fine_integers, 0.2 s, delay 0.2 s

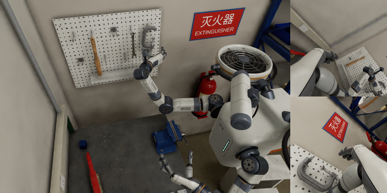R 337 -502 538, -4 -100 -2, -100 4 -6, 96, tips 15 -11 123, 21 104 124, 4 105 125, -13 105 122, -28 103 103. L 397 102 431, -11 -98 17, -99 12 3, 96, tips 15 12 123, 21 -106 124, 4 -106 125, -13 -107 122, -28 -104 102. Camera 609 445 1168, -16 -68 -72, -97 23 0
33739,-50235,53808,11676,-12844,12176,9600,1502,-1086,12344,2130,10378,12444,351,10457,12495,-1259,10512,12178,-2826,10349,10267,39732,10176,43070,10170,-11065,11732,9600,1502,1196,12309,2111,-10564,12424,398,-10617,12530,-1256,-10691,12154,-2815,-10436,10223

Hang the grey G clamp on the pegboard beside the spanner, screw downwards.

done
